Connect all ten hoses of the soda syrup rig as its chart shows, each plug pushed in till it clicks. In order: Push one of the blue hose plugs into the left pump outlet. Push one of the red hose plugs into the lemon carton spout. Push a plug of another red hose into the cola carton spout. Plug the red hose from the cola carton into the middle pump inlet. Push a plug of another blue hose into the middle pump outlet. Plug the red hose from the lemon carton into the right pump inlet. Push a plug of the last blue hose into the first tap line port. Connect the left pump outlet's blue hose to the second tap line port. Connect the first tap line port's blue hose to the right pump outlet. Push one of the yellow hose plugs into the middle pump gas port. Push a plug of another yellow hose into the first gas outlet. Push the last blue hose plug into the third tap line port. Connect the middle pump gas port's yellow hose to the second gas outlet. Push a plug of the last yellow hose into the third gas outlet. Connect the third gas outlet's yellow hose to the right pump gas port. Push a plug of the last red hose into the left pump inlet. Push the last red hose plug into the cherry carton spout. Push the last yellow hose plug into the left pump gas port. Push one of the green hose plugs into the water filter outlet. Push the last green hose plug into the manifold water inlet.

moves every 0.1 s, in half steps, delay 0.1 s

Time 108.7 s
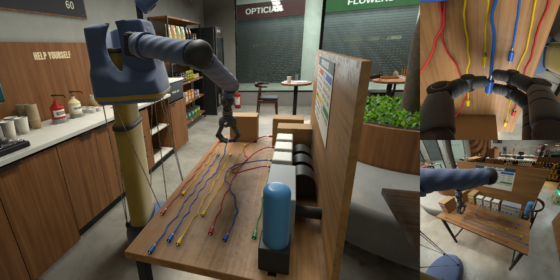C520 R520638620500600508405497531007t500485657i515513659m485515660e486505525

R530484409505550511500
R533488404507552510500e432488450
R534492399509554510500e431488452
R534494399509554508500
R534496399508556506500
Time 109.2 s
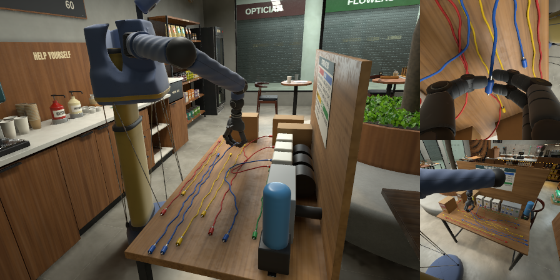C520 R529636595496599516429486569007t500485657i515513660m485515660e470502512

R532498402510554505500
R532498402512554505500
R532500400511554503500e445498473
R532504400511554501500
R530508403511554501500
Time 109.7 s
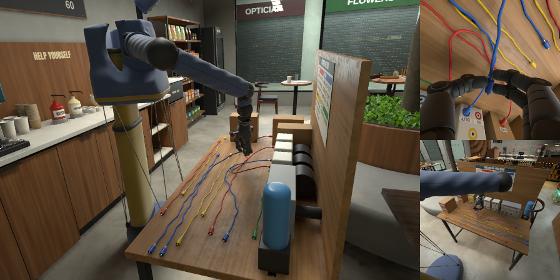C520 R539636569501596527471475592007t500485657i515513660m485515660e453502503

R526512410511552501500
R525514419510546497500
R525518432507538496500
R525520446507530496500
R535528466505522496500
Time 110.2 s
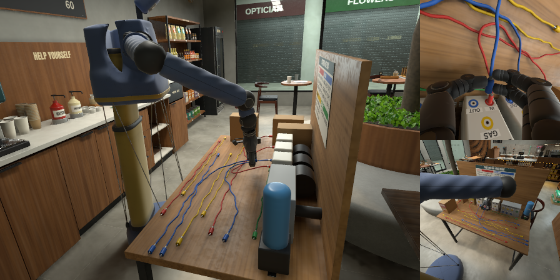C520 R547641548513594533510466593007t500485657i515513660m485515660e442505498

R544538480501514497500
R546540494499508498500e549524522
R540536502e551522524
R528524504
R516514503
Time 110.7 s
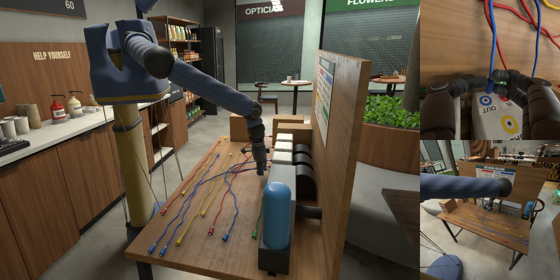C520 R558650544517593533519464591007t500485657i515513660m485515660e450510502

R505504503
hold
hold
hold
hold
hold
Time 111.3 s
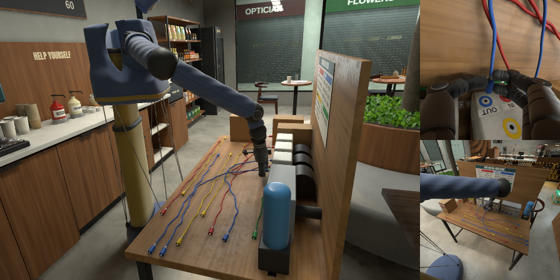C520 R560652544518593533519464592007t500485657i515513660m485515660e452511503

R500496500t500514492i500487493m500486493
R506496498t500518489i500484491m500483490
R511496495502498499500i500483491
R515496493t500518489m500483490
R513496494
R512496498
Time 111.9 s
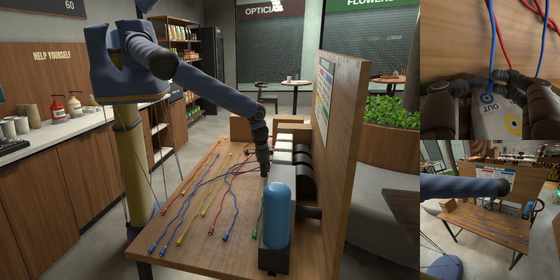C520 R562652542517593534518463591005t500486657i515512660m485515660e454512504

R511496496
R513494496
R516494497
R522494495
R522494495
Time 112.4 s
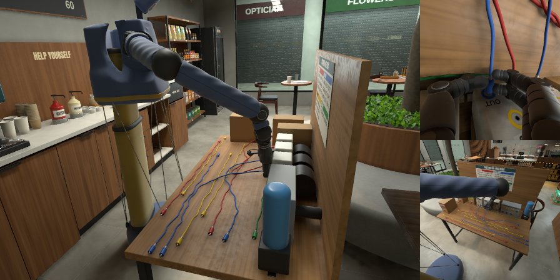C520 R564652541517593534518463591005t500486657i515512660m485515660e456512505

R522494495
R516496497
hold
hold
R512496498501498502500t500516490i500485491m500485492
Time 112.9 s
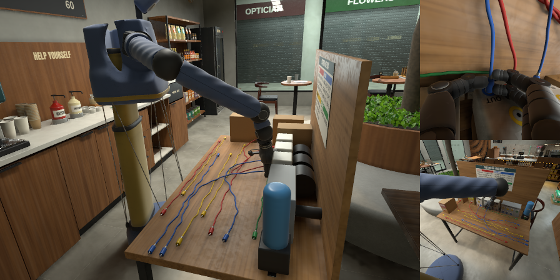C520 R566652541518593533518464591005t500486657i515512660m485515660e457513506

R509496501t500506496i500495496m500494496
R505496503t500494501i500507499m500505499
R501496504t500489502i500511500m500509500
Rt500488503i500511500m500509501
Rt500492501i500507501m500509502
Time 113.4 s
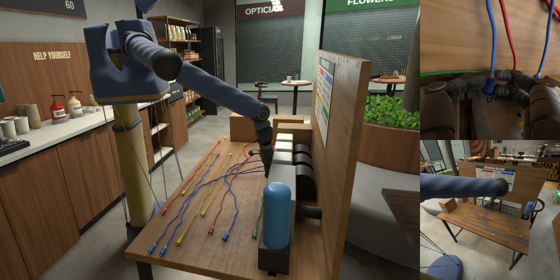C520 R566652541518592533518463591018t500479658i515520660m485520659e457513506

Rt500498500
Ri500500501m500504501
R498494501t500501500i500499500
Rm500499500
R498494501t500504500i500496500m500496500
R496488499m500495500
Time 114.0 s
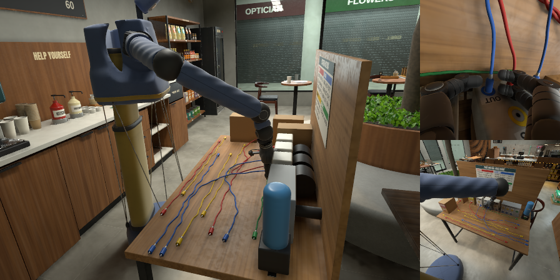C520 R566652541518593534517464591027t500475659i515523660m485526660e457512506

R491480497t500500499i500499500m500498500
R481466493t500503498i500497498m500497498
R470456492t500501500i500499500m500498500
R451448497500500500500t500503499i500496499m500496499e455472476
R436450495498502501500t500506497i500494498m500493498e441468472
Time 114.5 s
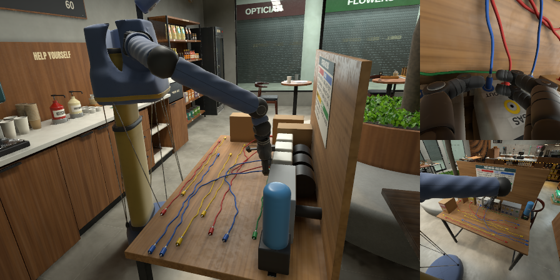C520 R562645539517593533518464591019t500479658i515519660m485521660e453509503

R433458485499508503500t500499500i500501500m500499500
R438468469497516503500t500498502i500503501
R442480447495524504500
R444488429493532504500m500502501
R441492412492540507500
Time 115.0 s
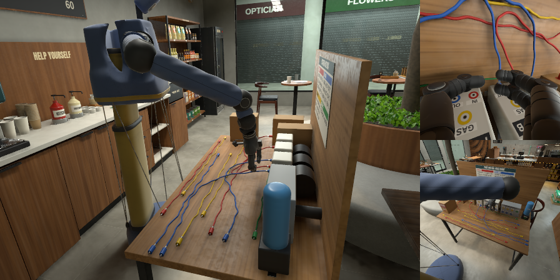C520 R546637530520594527531467589018t500479659i515520660m485519660e435503495

R433492399490544507500
R429492392490548507500
R429492392490548509500
R428494390491550511500
R430496390491550511500
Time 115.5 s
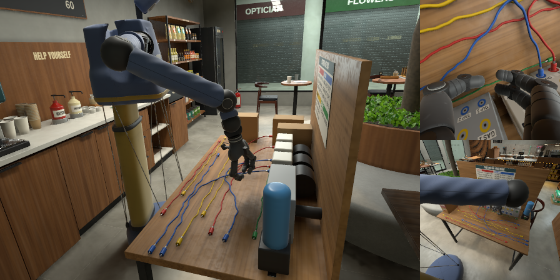C520 R529636502521597511567477571019t500479659i515520660m485520660e416500491

R433496391491550511500
R430498390492548513500
R428500389493548513500
R429502388494550514500
R433506393496548514500
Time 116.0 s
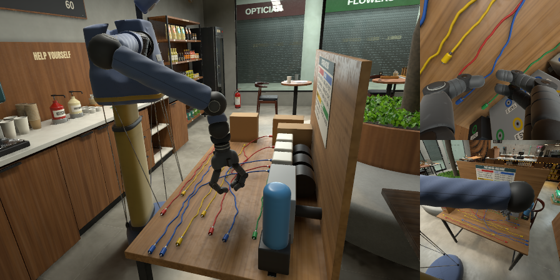C520 R511637472513599498593489536019t500479659i515520660m485520660e406497489

R437510400496546514500e523506501
R443512411497540511500e526506502
R455510424499534509500e534510502
R463514442499526509500
R472516458498518507500
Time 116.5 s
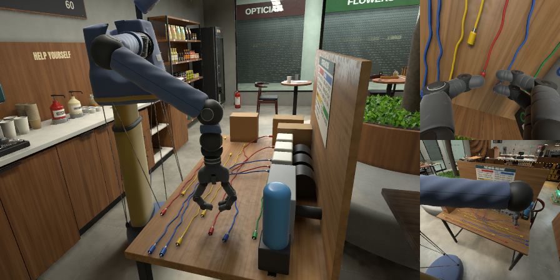C520 R497640448501600494600499500019t500479659i515520660m485520660e408498489

R482530476497510503500
R491540490498506501500
R496534501
R499520503
R497508503
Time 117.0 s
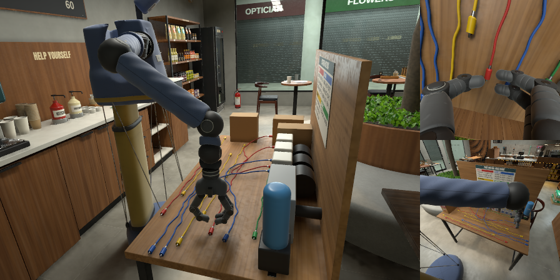C520 R494649442498600494600502493019t500479659i515520660m485520660e414501490

hold
hold
hold
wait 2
R501496504
hold
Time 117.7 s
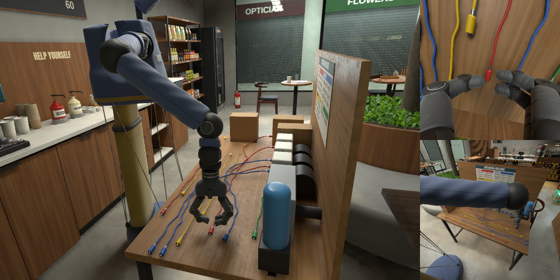C520 R494650443498600494600501493019t500479659i515520660m485520660e414502491

hold
hold
R497502503
R495510506500498500500
R494522508
R492532509500498500500
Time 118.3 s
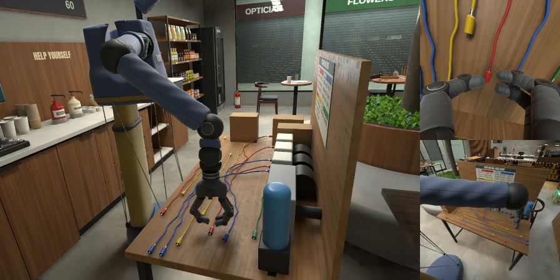C520 R494651443498600494600501493019t500479659i515520660m485520660e415502491

R494532506
R495526504
R497518503
R499512503
R499506503
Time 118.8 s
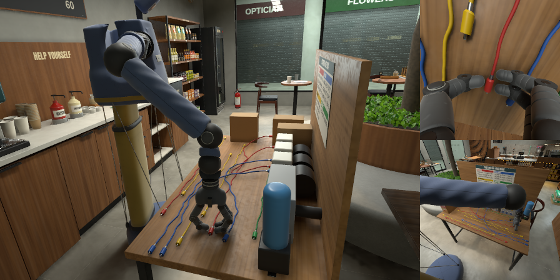C520 R493659444498600494600502494019t500479659i515520660m485520660e418505491

R497502503498498501500
hold
Ri500501502
R497502503500500500500t500505500i500498502m500496500
Ri500497501m500495500
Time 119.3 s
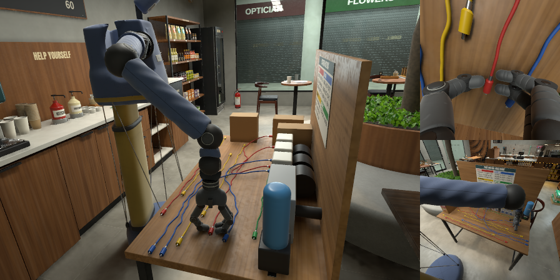C520 R494660444498600493600501495018t500479658i515519659m485520660e419506492

Ri500497501m500495500
Rt500503500i500497501m500495500
Rt500498500i500497501m500499500
Ri500497501m500501500
Ri500496501
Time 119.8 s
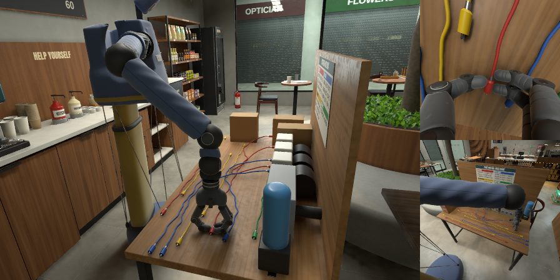C520 R494660444499600494600501495011t500482658i515516659m485515660e418506492

Rm500501500
Ri500497502
Ri500497502
Ri500497502
Ri500496501
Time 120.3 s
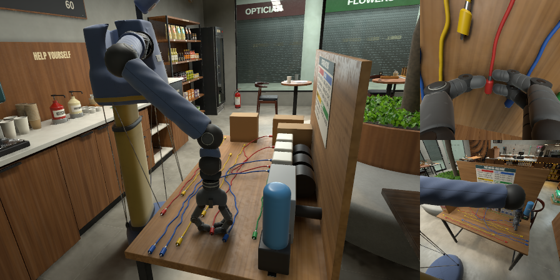C520 R494660444499600494600501495011t500481658i515513659m485516660e418506492

R492502502i500496501
Ri500496501
Rt500502499i500500501m500498499
Rt500507498i500497499m500495498
Rt500511495i500494497m500492496
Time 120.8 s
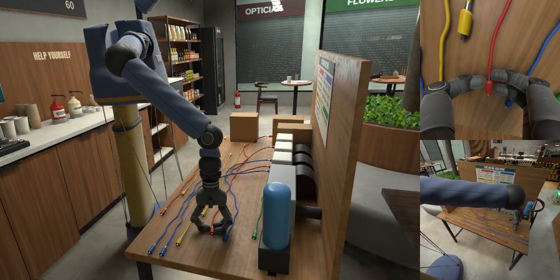C520 R494660444499600494600501495010t500481658i515511659m485516660e418506492

Rt500511495i500493497m500491496
R494500502t500510495i500492497
R494496502
R494490502
R494480502
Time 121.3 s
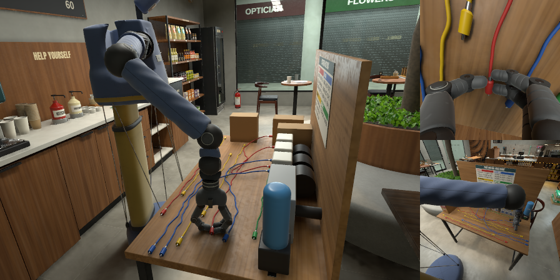C520 R494660444498600494600501495007t500484658i515511659m485515660e418505492

R497468503
R497462503
R499464503
R498472501
R499482503t500508496
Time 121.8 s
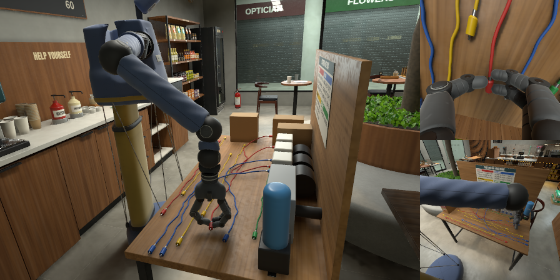C520 R493653444498600493600501495005t500485657i515511660m485514660e414503491

R499490503t500507497i500493497m500494498
hold
hold
Rm500493497
hold
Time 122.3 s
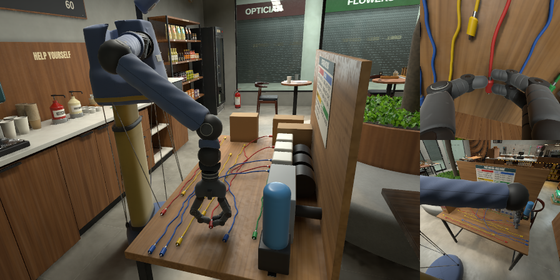C520 R493652444498600493600502495005t500485658i515511661m485514660e414502490

R497488503
R499478503
R499464503
R499452504
R502448514500494500500
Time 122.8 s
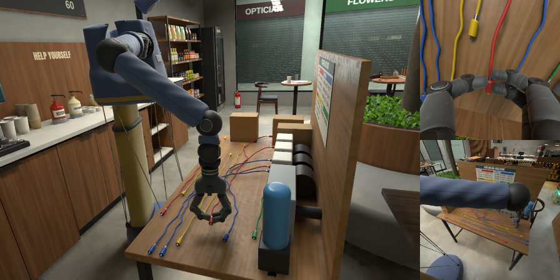C520 R494647444498600493600501495005t500485658i515511661m485514660e412501490

R512454526500488500500t500508496i500492496
R524466545500480500500
R533476559498472501500
R545482576498464501500
R553482590498458501500e532500503
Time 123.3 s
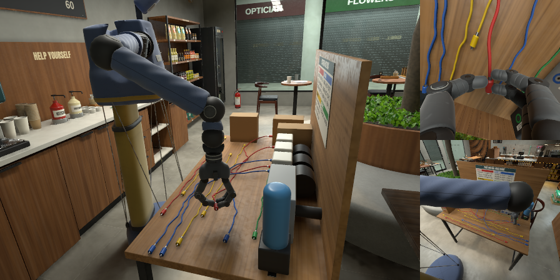C520 R499638454500600492599501512005t500485658i515511661m485514660e408498489

R559484603498454501500i500492495m500492496e535500504
R564488610498450501500t500510495i500491495e542502506
R565494614500448500500t500511494i500490494m500491495
R564494612499448498500
R565498614499446498500m500490495
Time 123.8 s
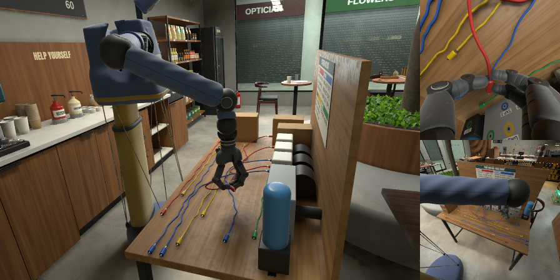C520 R515636481503600491585502553005t500485658i515511661m485514660e415498490

R565498614497446499500
R565500614499446498500e567508515
R564504610499450498500
R559508601499454498500
R552514593499456498500
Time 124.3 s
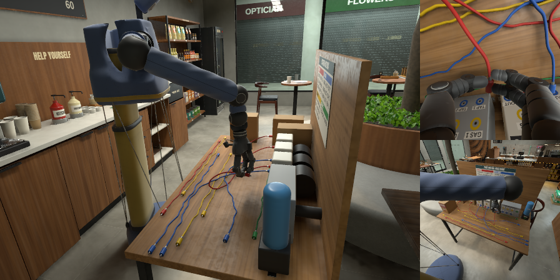C520 R533637510509599492551503586005t500485658i515510661m485514660e430500494

R546516574501464497500
R543520556501472497500
R546530532501482497500
R550538512499490498500e558520524
R545540496499496498500e553518523
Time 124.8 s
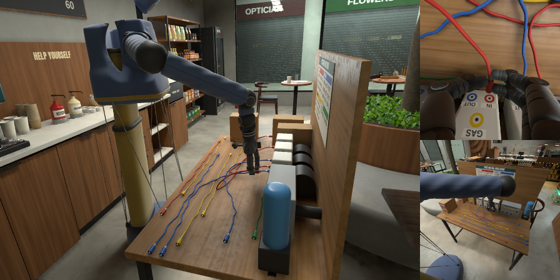C520 R545644524511599495527502596005t500485658i515510661m485514660e444504499

R537534493
R523522493
R511512496
Rt500509495i500491495m500491496
R501498502t500507497i500493496m500493497
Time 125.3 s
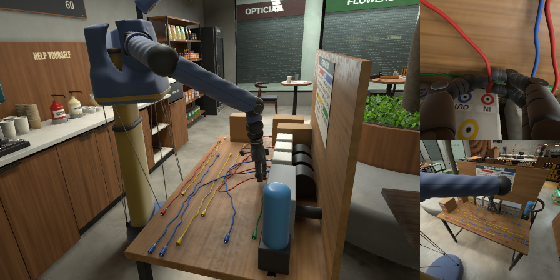C520 R553652523512599495526502597005t500485658i515510661m485514660e453508503

hold
hold
Rt500508496
hold
hold
hold
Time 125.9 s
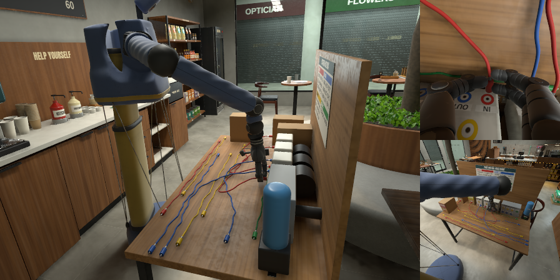C520 R553652523512599495526502597005t500485658i515511661m485514661e453508503

R496496501
hold
R496496501
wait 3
R501496502t500511494i500489494m500490495
R504494501499502498500t500514492i500487493m500487493
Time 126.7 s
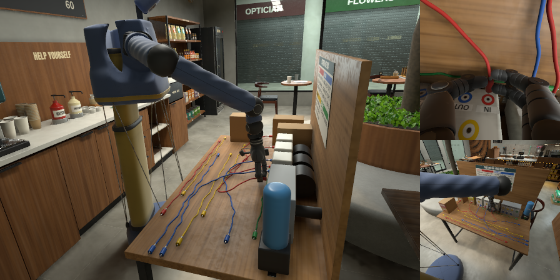C520 R553652523512599495526502597005t500485658i515510661m485514661e453508503

R510494499
R513494496499502496500
R516496497t500515491i500487492
R511496496
R512494498
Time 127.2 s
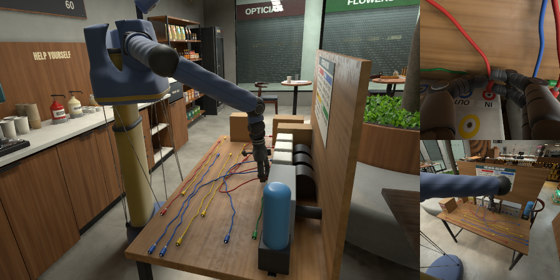C520 R557651522514599494527502596004t500485658i515510661m485514661e454508504

R512494498
R518494497t500516490i500486492m500485492
R522494495t500518488i500484490m500483490
R524494495t500520487i500483489m500482489
R522494495m500481489
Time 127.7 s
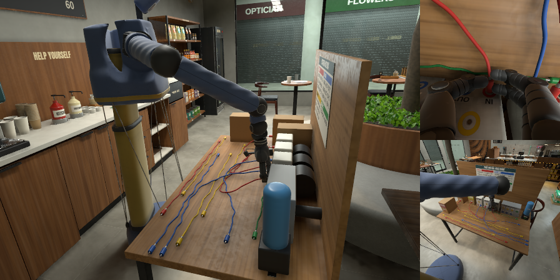C520 R559651521514599494527502596004t500485658i515509660m485514661e456509505

R516496497
R516496497499502498500
hold
hold
R512494498t500518489i500485491m500484491
R506494500t500507495i500496496m500494495
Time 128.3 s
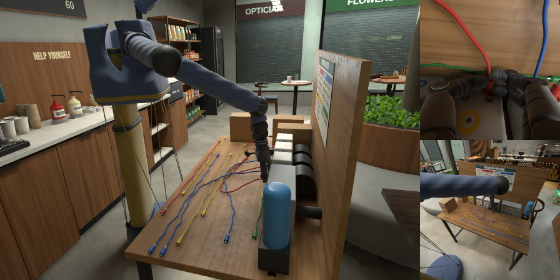C520 R559651521514599494527502596004t500485658i515510660m485514661e457509505

R503494501t500494500i500509499m500505498
R499494503t500490502i500513500m500509500
Rt500488502i500514500m500510500
Rt500492501i500509501
Rt500498499i500503500m500503500
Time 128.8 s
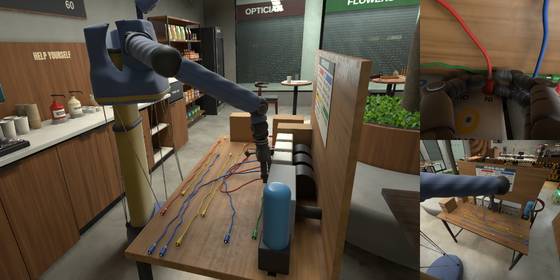C520 R560652521514599494528502596022t500477659i515521660m485521660e456509505

hold
Ri500499500m500499500
Rt500501500
hold
hold
R495490504
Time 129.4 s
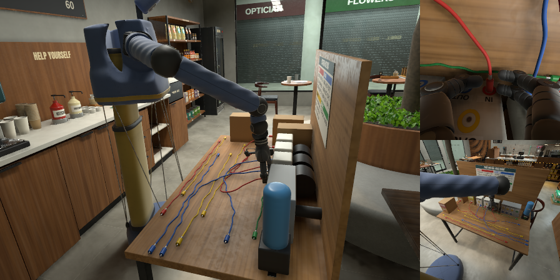C520 R559651521514599494528502596026t500475659i515523660m485523660e456509505

R491480505
R483466507
R472454511
R452448515
R438448517e449474476
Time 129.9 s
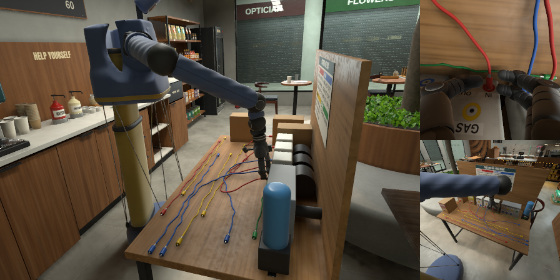C520 R556645522515599494528502596026t500475659i515523660m485523660e452506502

R430456503
R429466487501500502500
R425482462
R421490443
R412496425501502504500
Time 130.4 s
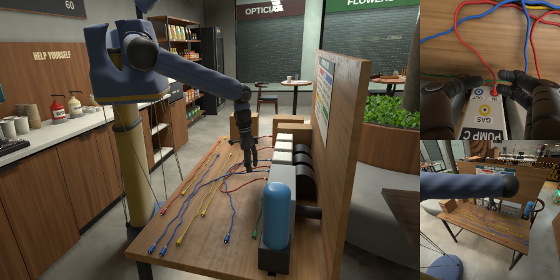C520 R539636520514599493528502596026t500475659i515523660m485523660e435501495

R403496417
R400494414503500503500
R399494412503500501500
R402494413501502502500
R397498413
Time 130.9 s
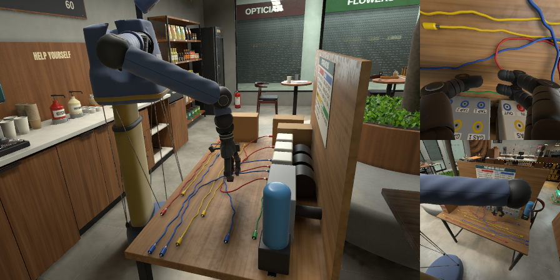C520 R515636498512599495528501596026t500475659i515523660m485523660e410497490

R402498413501500502500
R400496414503500501500
R400496414501502502500e430490503
R400496414501502502500e437494505
R402496413501502502500e443494505
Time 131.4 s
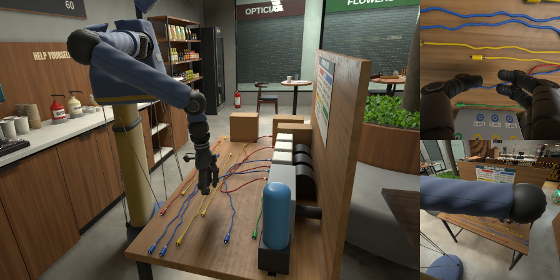C520 R490636474511599496529501596026t500475659i515523660m485523660e388493489

R401496411501502502500e449490505
R400500414501500502500e457490503
R400502414501500502500e464494505
R400504414501502502500
R400506414501502502500
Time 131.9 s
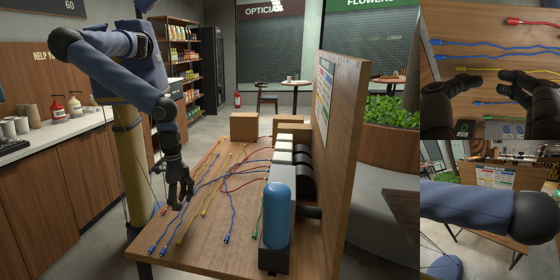C520 R464636450509600497530500596026t500475659i515523660m485523660e372490490

R405508418
R414510424499500503500
R426510437499500503500
R440508449e512510498
R462512459499502503500
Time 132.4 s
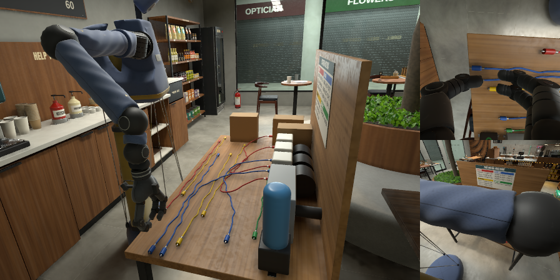C520 R442640429507600498530500595026t500475659i515523660m485523660e368488491

R482520470
R505532482
R517536488
R522528495
R512516498
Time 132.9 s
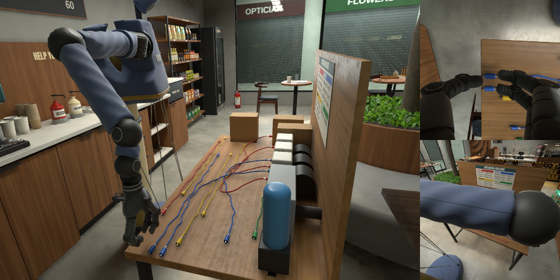C520 R439647421506600498531500595026t500475659i515523660m485523660e375491490

R504504501
R499498503499500498500
hold
hold
R499496503
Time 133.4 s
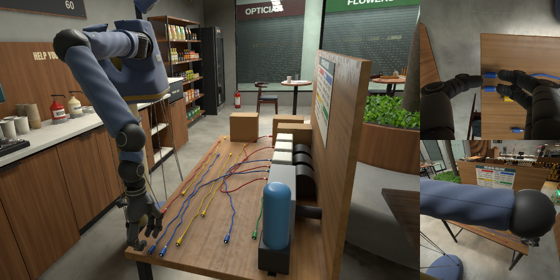C520 R440649421507600498531500595026t500475659i515523660m485523660e378492489

hold
R499496503
R499496503
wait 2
R499500496
R497504490
